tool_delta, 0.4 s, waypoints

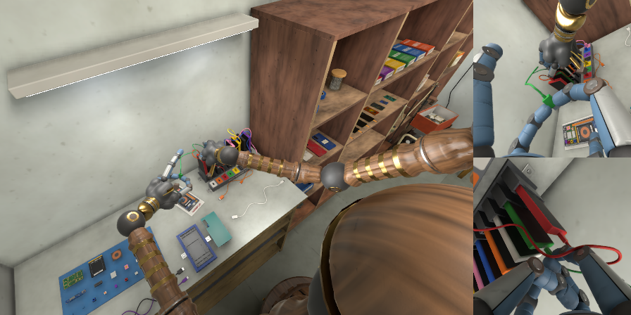R -181 834 803, -47 59 65, -36 -81 47, 0, tips 0 33 116, 9 4 176, 1 -8 151, -10 5 176. L -251 731 565, 35 31 89, 93 0 -36, 10, tips 0 15 161, 116 0 177, 0 -15 161, -129 0 171. Base. Camera 1020, -2 74 67, 100 3 0

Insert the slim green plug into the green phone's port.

R497485507501500500500t500502505i483496489m499487488r517495489 L500500500500500500490t500487490i500500500m500520484r500500500 B500500500
